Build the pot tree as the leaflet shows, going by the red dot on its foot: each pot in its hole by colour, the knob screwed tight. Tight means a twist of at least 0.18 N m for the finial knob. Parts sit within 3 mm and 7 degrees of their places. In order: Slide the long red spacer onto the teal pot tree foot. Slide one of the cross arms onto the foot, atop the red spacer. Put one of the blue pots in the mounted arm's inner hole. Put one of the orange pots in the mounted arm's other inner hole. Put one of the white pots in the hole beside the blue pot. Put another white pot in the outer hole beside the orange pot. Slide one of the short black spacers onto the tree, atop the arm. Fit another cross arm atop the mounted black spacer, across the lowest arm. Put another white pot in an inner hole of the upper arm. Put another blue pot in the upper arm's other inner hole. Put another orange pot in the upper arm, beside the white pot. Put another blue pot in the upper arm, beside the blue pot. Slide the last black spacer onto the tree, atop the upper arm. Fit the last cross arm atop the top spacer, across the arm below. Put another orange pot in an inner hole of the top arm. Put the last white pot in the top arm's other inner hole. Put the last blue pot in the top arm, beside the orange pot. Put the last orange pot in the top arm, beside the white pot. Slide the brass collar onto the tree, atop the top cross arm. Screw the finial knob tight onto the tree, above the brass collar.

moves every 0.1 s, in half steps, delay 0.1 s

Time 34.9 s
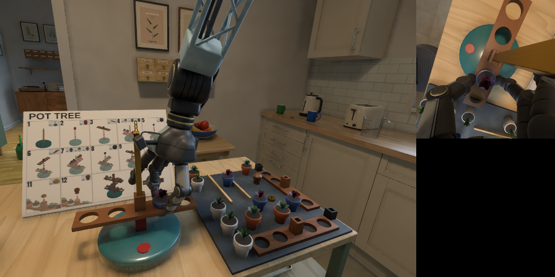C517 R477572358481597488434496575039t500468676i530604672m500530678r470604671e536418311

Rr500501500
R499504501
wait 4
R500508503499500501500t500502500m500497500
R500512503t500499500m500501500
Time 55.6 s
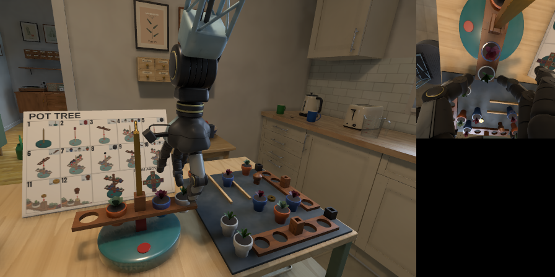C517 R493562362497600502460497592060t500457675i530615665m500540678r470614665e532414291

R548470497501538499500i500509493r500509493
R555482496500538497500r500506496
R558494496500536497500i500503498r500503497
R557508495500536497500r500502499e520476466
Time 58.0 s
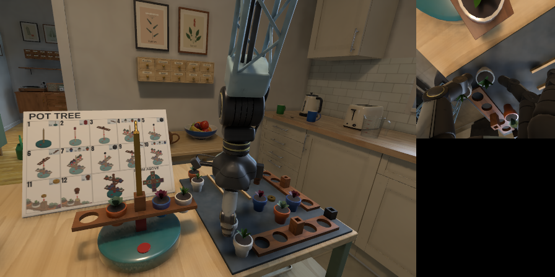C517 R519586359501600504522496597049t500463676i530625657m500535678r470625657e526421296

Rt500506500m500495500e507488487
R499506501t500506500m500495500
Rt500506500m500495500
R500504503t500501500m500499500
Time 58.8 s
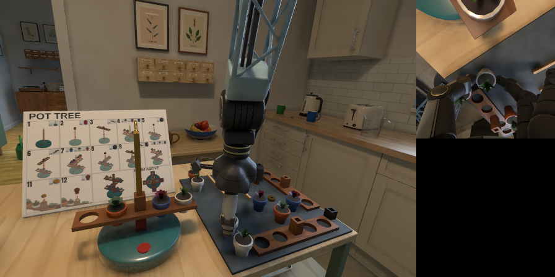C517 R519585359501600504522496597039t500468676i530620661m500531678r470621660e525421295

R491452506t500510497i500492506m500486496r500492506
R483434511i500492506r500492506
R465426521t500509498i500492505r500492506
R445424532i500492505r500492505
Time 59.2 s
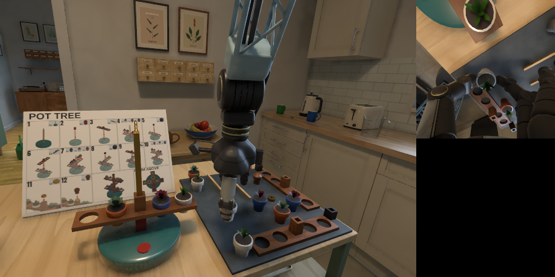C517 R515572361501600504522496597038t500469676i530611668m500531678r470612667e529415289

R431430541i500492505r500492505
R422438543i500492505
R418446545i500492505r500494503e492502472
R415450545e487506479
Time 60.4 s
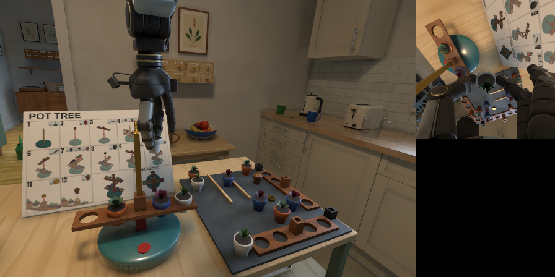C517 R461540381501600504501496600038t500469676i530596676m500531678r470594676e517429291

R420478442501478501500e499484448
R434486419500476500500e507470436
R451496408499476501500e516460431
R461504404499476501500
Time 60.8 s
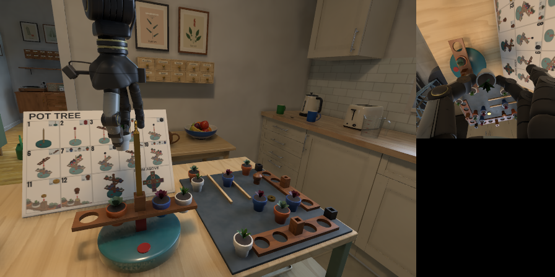C517 R447536365500600504483496599038t500469676i530594676m500531678r470594676e515428283

R467520404499478501500
R472536409500478500500
R481566429500478500500
R487586453499482499500
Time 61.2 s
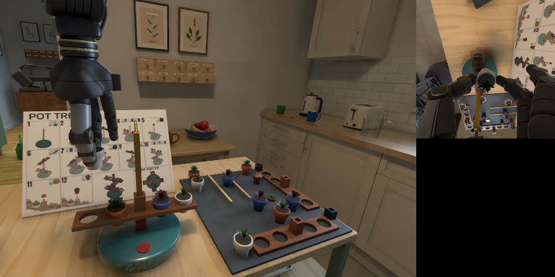C517 R442544346499600504467496594038t500469676i530594676m500531678r470594676e515426274

R493590479497490500500
R494580494499494501500e492510486
R499560499e494506483
R500546500500500500500e500498486
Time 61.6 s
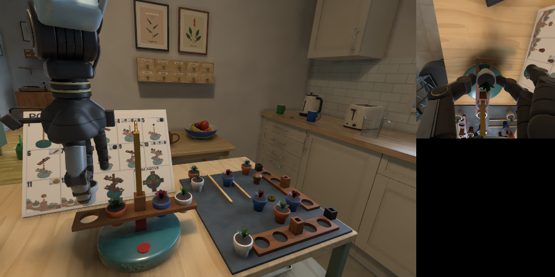C517 R441560343499600503462497592038t500469676i530594676m500531678r470594676e510433274

R499528504
R499518504
hold
R499506501
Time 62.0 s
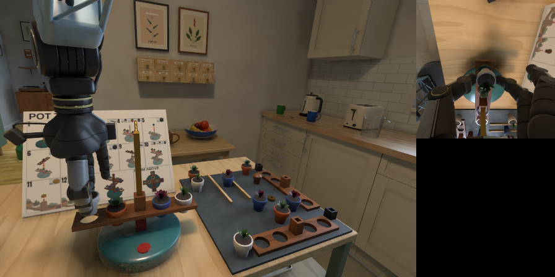C517 R441564343499600503462497593038t500469676i530594676m500531678r470594676e509434275

hold
hold
hold
R497516500501500501500
R496530501t500507498m500489497
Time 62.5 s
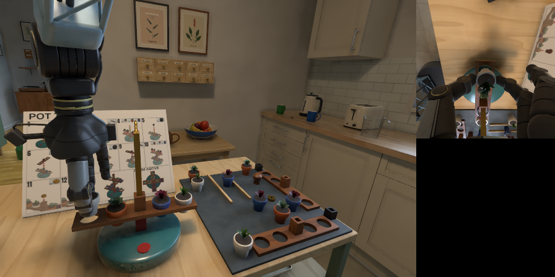C517 R441565343498600504462496593038t500469676i530594676m500531678r470594676e509435275

R496538501t500506499m500490498
R497536503t500505499i500501500m500491498r500501500
R500528500i500502500m500492498r500502499
R500518500i500504499r500504499
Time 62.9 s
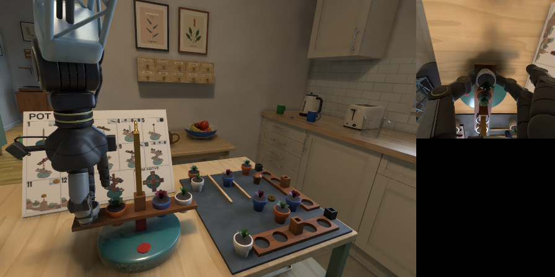C517 R441571343498600504462496593039t500469676i530595676m500531678r470595676e507438276

R499510501t500505499i500504498r500504498
Ri500504498r500505498
R500506503i500504498m500493499r500504498
R497508503t500504499i500504498r500504498
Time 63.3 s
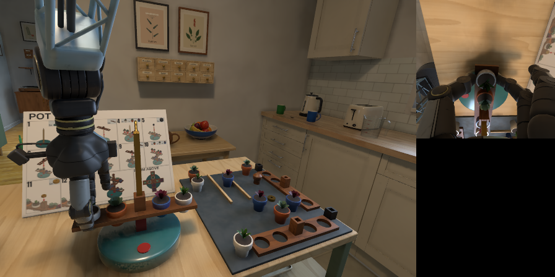C517 R441572343498600504462496593039t500468676i530599674m500531678r470600674e507438276

hold
Ri500503498m500493498r500503498
hold
Ri500502499r500502499
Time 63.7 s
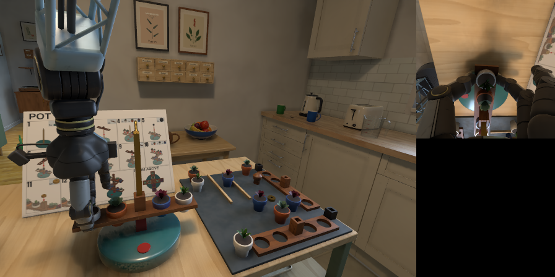C517 R441573343498600504462496593039t500468676i530604672m500531678r470604672e507439276

Rt500503499m500495499
R500506503499500501500t500501500i500499500m500498500r500499500
Rt500499500m500501500
R500504503500500503500
R497504503499500504500t500499500m500501500
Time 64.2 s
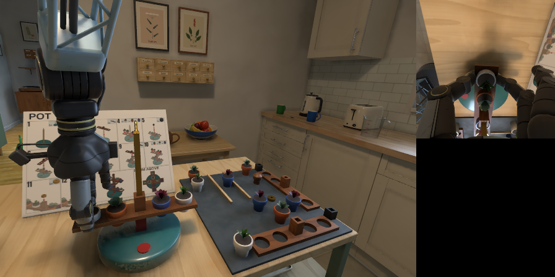C517 R441573343497600504462496593042t500467676i530603672m500532678r470603672e507438276

R497500503t500499500m500501500
R499492504t500496500m500503500
R500472503t500491500i500507496m500507500r500507496
R500448503i500514491m500506500r500511494
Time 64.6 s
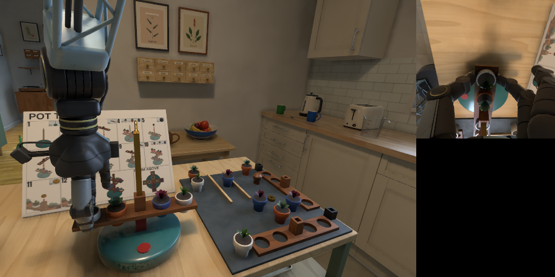C517 R441571343496600503462496593046t500465676i530603672m500534678r470603672e509436277

R500418503501500499500t500495500i500516490m500503500r500512492e536444462
R500400503501500496500i500513491r500512492
R500390500503502494500i500509493r500511492
R507388504503502492500i500506496r500508494
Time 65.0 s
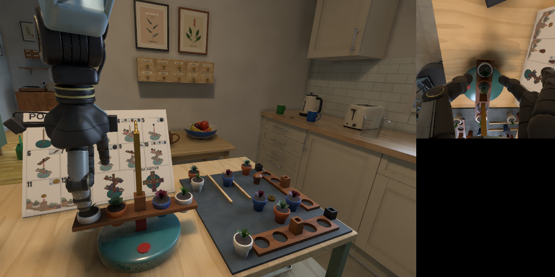C517 R441553343497600504463495593056t500459676i530620661m500539678r470618662e515427272

R514390506504500490500r500504496
R520392509506500489500e543448461
R537402511504502487500r500504496e547448462
R556412517504502487500i500501500r500505496e555442465
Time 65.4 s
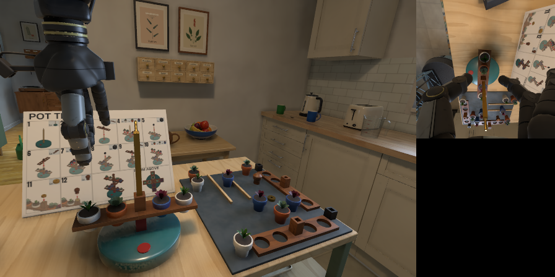C517 R445529344503600508463494593056t500459676i530624657m500539678r470620661e521419268

R579430523504502487500
R593448526504500487500r500504496
R600470530504500487500r500501499
R603486533506502489500
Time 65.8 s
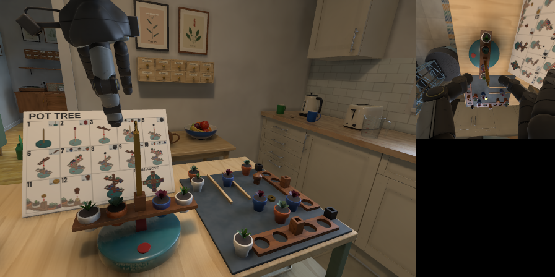C517 R462515348510599511463494593056t500459676i530624658m500539678r470624657e531409266

R606500533507502487500
R607508534506500486500e552460476
R607518534504500487500e547466479
R606524536504502487500
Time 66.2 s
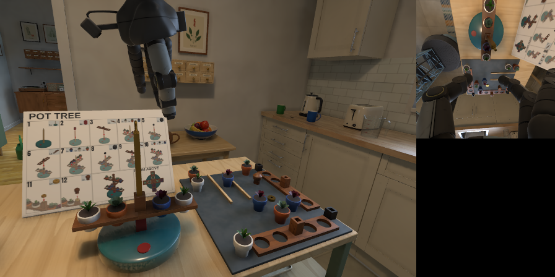C517 R485515354517597515463492593056t500459676i530624658m500539678r470625657e539403264

R604528537506502489500
R602532537507500487500
R600538536507500487500
R599540534506500489500
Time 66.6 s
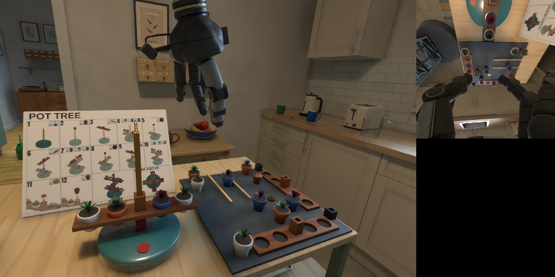C517 R507520361525595518463492593056t500459676i530624658m500539678r470625657e542401266

R600542536506502489500
R600544536506502489500e514492492
R596546532506500489500
R595548530506500489500
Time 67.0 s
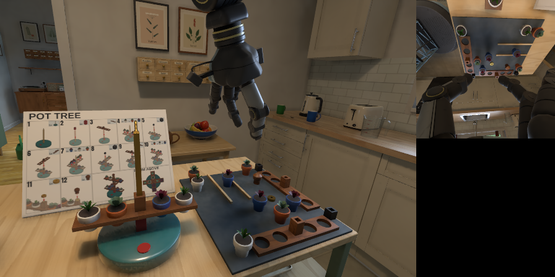C517 R529529368532592521463491593056t500459676i530624658m500539678r470625657e542402268

R597550530506500489500
R597552530506500489500
R596554526506500489500
R595556522506500489500
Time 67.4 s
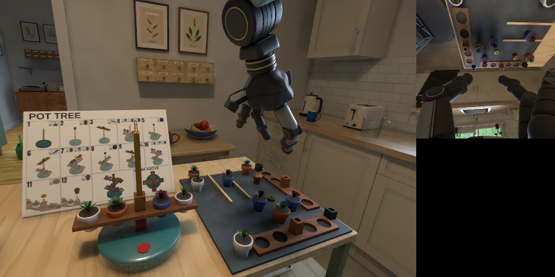C517 R553540374540588525463491592056t500459676i530624658m500539678r470625657e538405274

R595558522504500490500
R593560520506500492500
R595562516504500493500
R593564512503500494500
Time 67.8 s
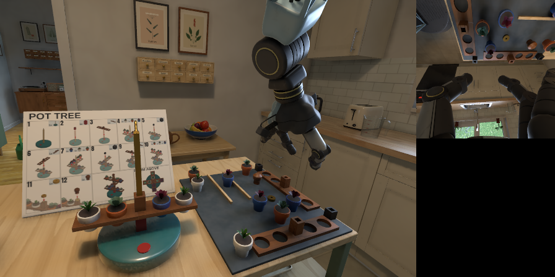C517 R571550377545585527463491592056t500459676i530624658m500539678r470624657e532411282

R590568512
R586570510
R572566507
R555562505
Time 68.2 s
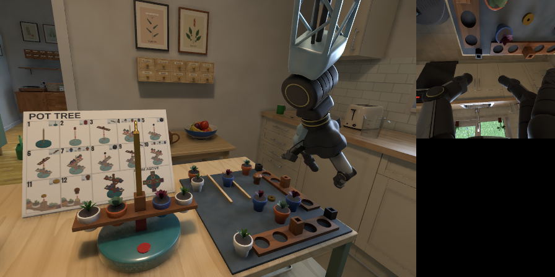C517 R591566379547584527463491592056t500459676i530624658m500539678r470624657e529418297

R531552503
R514542503
R503528503
R500518503
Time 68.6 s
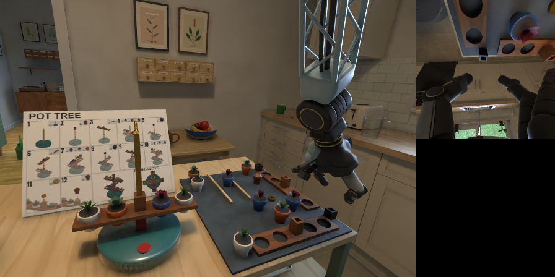C517 R596574379547584528462491592056t500459676i530624658m500539678r470624657e527424304

R500512503
hold
hold
hold
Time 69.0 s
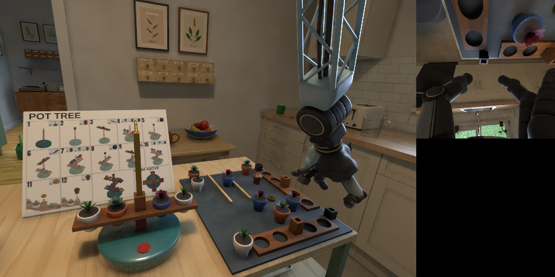C517 R596575379546584528462490592056t500459676i530624658m500539678r470624657e527425305

R499532501500496500500t500504500m500496500
R500560500500494500500t500506500m500495500
R500572503m500495500
R500562503500498500500t500506500m500494500
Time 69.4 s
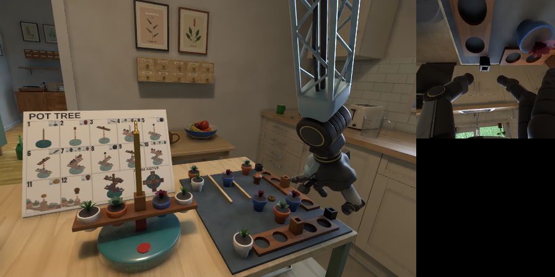C517 R596585379546584529460491591048t500463676i530624658m500535678r470624657e523432310

R499546501t500506500m500494500
R499530501t500506500m500495500
R499516501t500506500m500495500
Rt500505500m500495500
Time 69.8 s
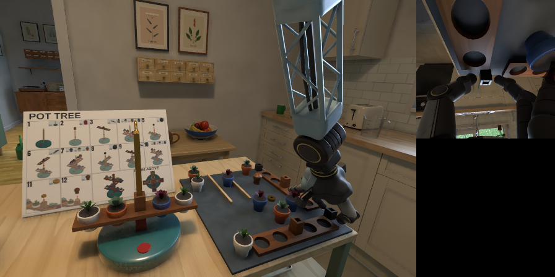C517 R596590379546584529460491591036t500469676i530624658m500528678r470624657e520437314

Rt500506500m500495500
Rt500506500m500494500
Rt500506500m500495500
Rt500506500m500495500
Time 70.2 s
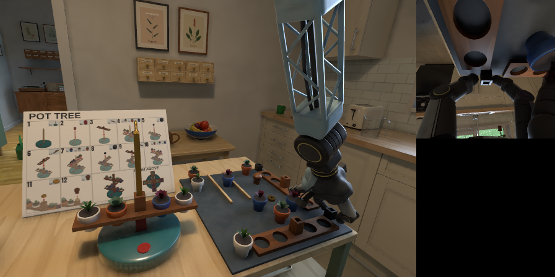C517 R596591379546584528460491591025t500473676i530624658m500522678r470624657e521437314

Rt500506500m500494500
Rt500506500m500494500
R499506504t500504499m500495498r500499501
R496502504t500507497i500497503m500489495r500495504
R494492503t500510496i500492506m500485493r500493506
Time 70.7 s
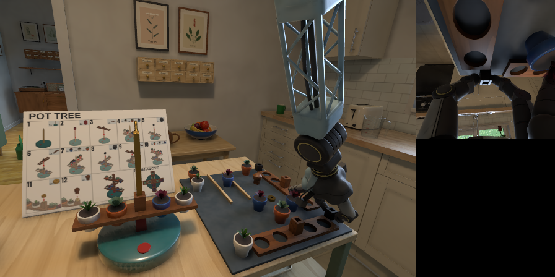C517 R596590379546584529460491591020t500476677i530624658m500520679r470624657e521437314

R492476500i500490508r500493506
R480452494m500487496r500492506
R466436491t500506498i500492506m500492498r500492506
R443430488i500492505m500493498r500492506
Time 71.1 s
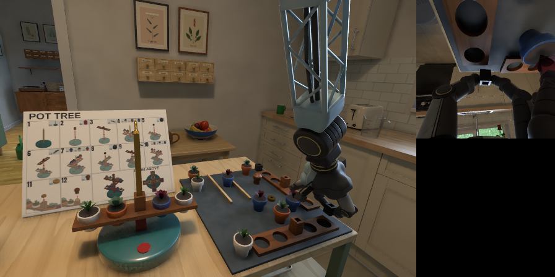C517 R593583378545584529460490591019t500476676i530614665m500519678r470615665e523429305

R424432485t500507498i500492505m500490497r500492505
R411436484i500493504m500488496
R407438483t500509497i500492504m500487495
R405440484499498499500t500510497i500493504m500486495r500495503
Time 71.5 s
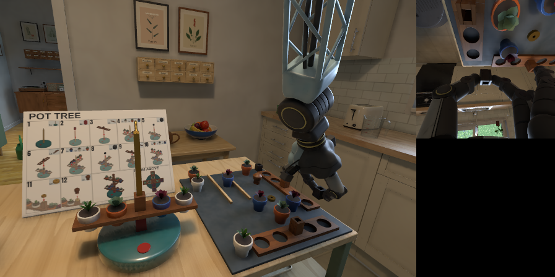C517 R577568374545584529460490591019t500476676i530605671m500519678r470606671e524419286

R405442484t500511496i500493503m500484494r500494503
R407442485i500494503r500494503
R407440485r500496502e519472414
R407438485i500497501r500496502e522472419
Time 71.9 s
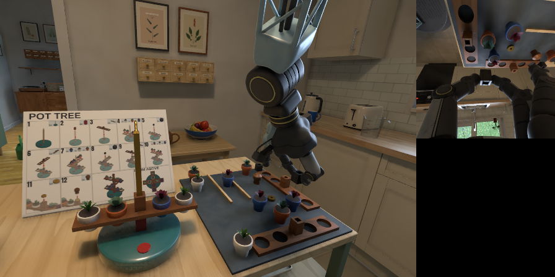C517 R558555371545585529459490591019t500477676i530597675m500519678r470600674e526414271

R407438485e526472429
R408436487e529472438
R408436487501498499500e529474444
R407436485r500498500e529476449
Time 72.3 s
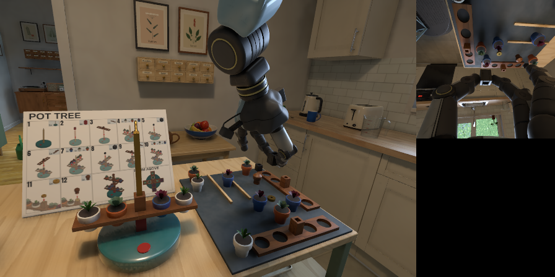C517 R537539367545584530458490590019t500477676i530594676m500519678r470597676e529411261

R407438485e526480455
R407438485499500499500e523484461
R405438484e519486465
R405440484
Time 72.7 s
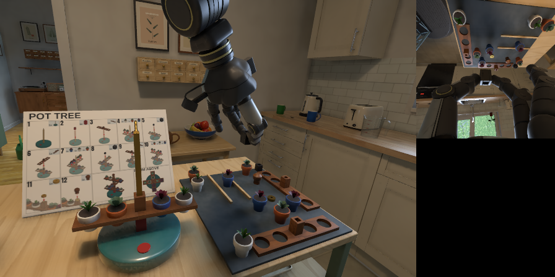C517 R520527363545584530458490590019t500477676i530594676m500519678r470594676e530410256

R402444484
R400448484
R398452483499498499500
R395458483
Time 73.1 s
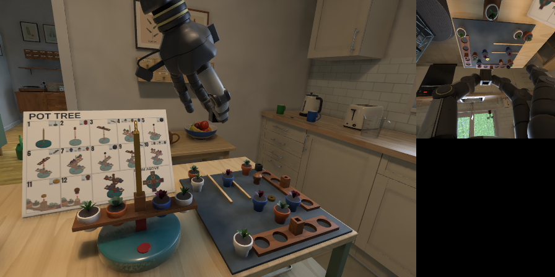C517 R500515359545584530457490590019t500477676i530594676m500519678r470595676e527413254

R393466483
R391476484500500500500e476524484
R391488481
R401504483
